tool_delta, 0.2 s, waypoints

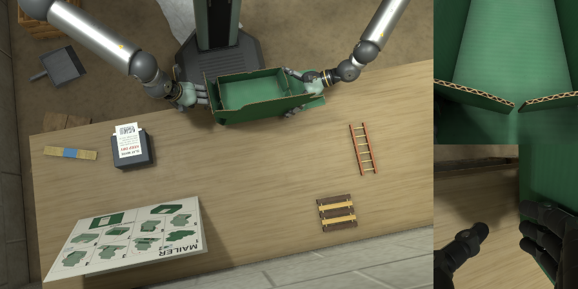R -60 1026 347, 42 91 8, 89 -42 19, 32, tips 0 -27 145, 23 22 146, 0 22 146, -23 22 147. L 245 1116 410, -85 50 -17, -20 0 98, 126, tips 0 97 130, 23 -82 140, 0 -76 144, -23 -76 145. Base. Camera 2009, 0 98 20, 100 0 0

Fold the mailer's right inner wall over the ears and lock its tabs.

R500531516511500502505t500500500i500504501m500505500r500506500 L500503508498499501500t500473515i500501500m500510504r500513504 B500500500
